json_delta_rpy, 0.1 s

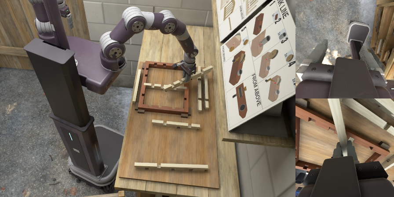R 368 -490 109, -1 -1 -100, -55 -84 1, 17. L 280 302 301, 0 1 -100, 0 -100 -1, 94. Base. Camera -745 -743 1302, 57 26 -78, 44 -90 2

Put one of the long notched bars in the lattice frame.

{"right": {"position": {"x": -2.4, "y": 7.8, "z": 0.4}, "rotation": {"roll": 0.1, "pitch": 0.1, "yaw": -7.2}, "grip": 0.00}}
